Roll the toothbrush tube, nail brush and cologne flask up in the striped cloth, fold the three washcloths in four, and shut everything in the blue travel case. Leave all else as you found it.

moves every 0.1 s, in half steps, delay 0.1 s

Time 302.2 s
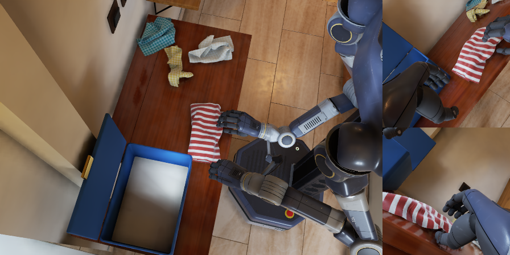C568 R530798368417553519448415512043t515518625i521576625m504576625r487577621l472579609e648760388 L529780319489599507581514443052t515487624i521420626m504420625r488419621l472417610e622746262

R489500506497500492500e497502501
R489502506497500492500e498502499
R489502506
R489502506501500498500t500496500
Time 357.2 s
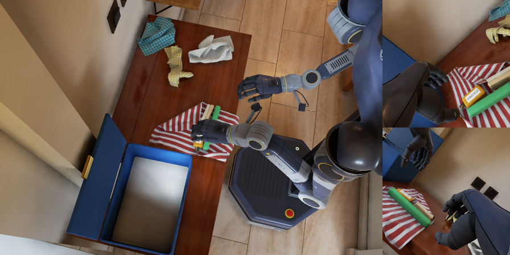C568 R551782392436577494424436494044t515518624i521576625m504576625r487577622l472579609e671742432 L514773352480598508591521465060t515491625i521416625m504415625r488415622l472413609e601771303

L488518517499526497500t500489500i500512500m500512500r500512500l500512500
L485520519499530497500t500489500
L485520519498530499500t500493499i500503500m500501499r500506500l500505500
L486520520498530499500t500499500i500502500m500502500
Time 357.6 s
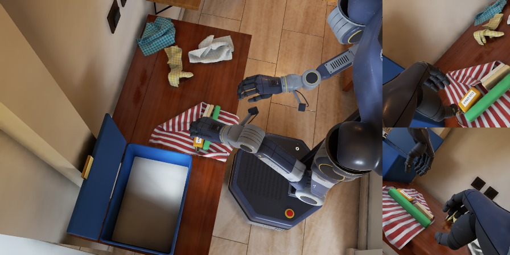C568 R551782392436577494424436494044t515518624i521576625m504576625r487577622l472579609e671742432 L511776356483598510584519448039t515481625i521427625m504426625r488426622l472424609e599772305

L486518520498530499500t500495499i500503500m500503500r500501500
L485518519498530499500t501485497i499509499m500507499
L486520520501530498500t500497500i500501500m500501500
L486520520501530498500t499504501i500498500
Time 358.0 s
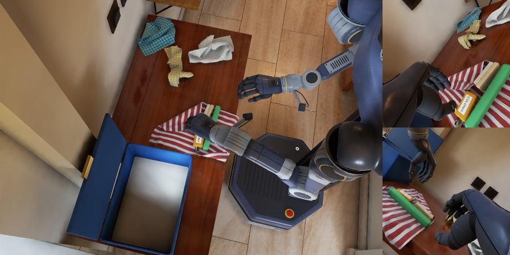C568 R551782392436577494424436494044t515518624i521576625m504576625r487577622l472579609e671742432 L508781361487598512569518430025t516471623i521432625m504430625r488427622l472425609e594772310

L485520519498530499500
L486518520498530499500
L486518520498530499500t500502500i500499500
L486520520498530499500
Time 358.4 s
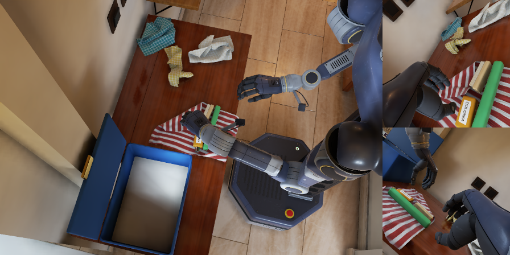C568 R551782392436577494424436494044t515518624i521576625m504576625r487577622l472579609e671742432 L504786365491599513551516416035t515478625i521428625m504428625r488427622l472425609e587772314

L486520520498530499500
L486520520498530499500
L487518518498528499500e464492526
L493520510498516499500
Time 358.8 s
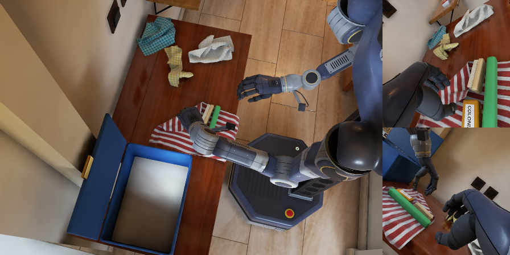C568 R551782392436577494424436494044t515518624i521576625m504576625r487577622l472579609e671742432 L501790370495599513530514406036t515479624i521428625m504428625r488427622l472425609e578771318

L500522504
L503522499500500500500
L503524499
L500524500
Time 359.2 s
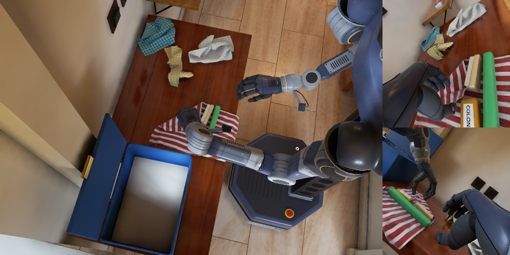C568 R551782392436577494424436494044t515518624i521576625m504576625r487577622l472579609e671742432 L501795371497599513526513404036t515479624i521428625m504428625r488427622l472425609e576770320

L500522500
L501522498
L502520501
L502512505
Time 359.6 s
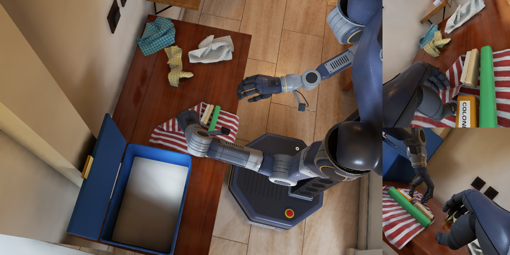C568 R551782392436577494424436494044t515518624i521576625m504576625r487577622l472579609e671742432 L500801371497599513526514404036t515479624i521428625m504428625r488427622l472425609e577770320

L501504512
L500500515
L501498513
L501498507
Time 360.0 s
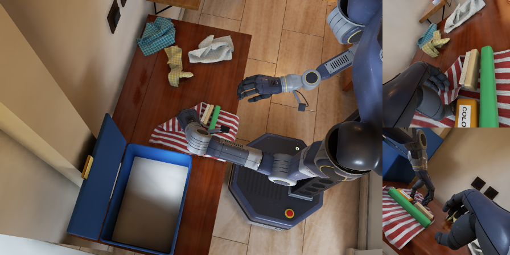C568 R551782392436577494424436494044t515518624i521576625m504576625r487577622l472579609e671743432 L500802374497599513526513404036t515479624i521428625m504428625r488427622l472425609e577770320

L501498503
hold
hold
L502498496t500495500i500503500m500504500r500505500l500504500
Li500504500m500505500r500506500
